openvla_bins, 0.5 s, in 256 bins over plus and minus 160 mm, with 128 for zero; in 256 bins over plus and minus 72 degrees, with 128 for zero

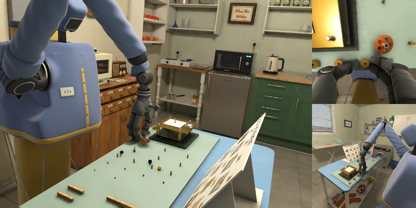R -73 137 1147, -9 96 26, -54 17 -82, 32, tips 0 -29 176, 15 26 178, -15 26 178. Base. Camera 472, 8 -96 -26

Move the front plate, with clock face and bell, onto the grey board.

130 100 120 128 128 128 52 128 130 128 128 128 128 128 128 128 128 128 128
